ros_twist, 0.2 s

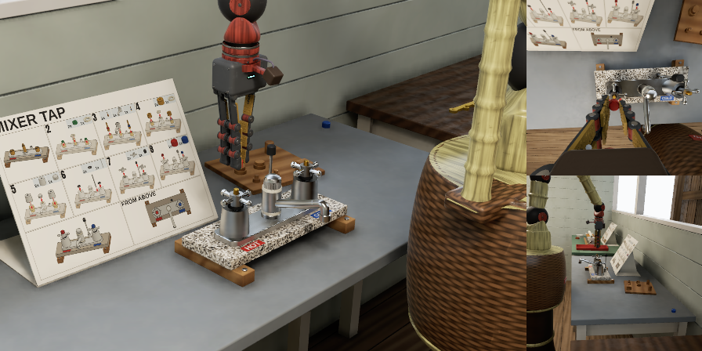R 363 377 214, 0 0 -100, 17 -98 0, 19. Base. Camera -808 1242 810, 72 -57 -40, -60 -80 4

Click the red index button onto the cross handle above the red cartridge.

twist: {linear: {x: 0.000, y: -0.001, z: -0.063}, angular: {x: 0.00, y: 0.00, z: 0.00}}
gripper: {position: 0.000}
cmd_vel: {linear: {x: 0.000, y: 0.000}, angular: {z: 0.00}}
